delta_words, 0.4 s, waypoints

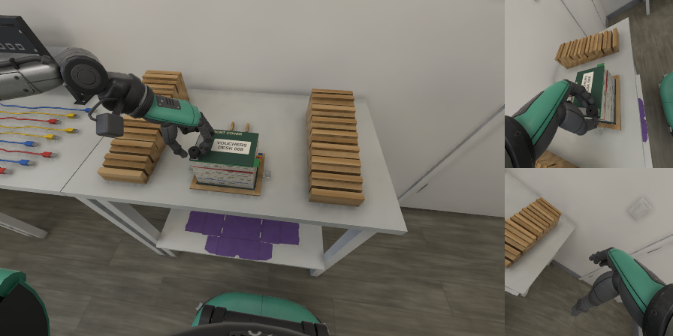R 447 208 202, -1 100 1, 13 -1 99, 96, tips 15 -12 123, 21 106 124, 4 106 125, -13 107 122, -28 104 102. L -139 341 307, -2 100 -1, -92 -2 -39, 28, tips 15 -25 125, 24 -68 125, 7 -68 125, -10 -40 64, -22 -40 57. Base. Head 8 45. Camera 465, -2 80 60, 100 2 0

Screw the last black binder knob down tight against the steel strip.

R right 0t500500500 L right 1 up 1 near 2 ccw 42 close 1t500500500i500501500m500500500r500500501l500500502 B500500500 E500500
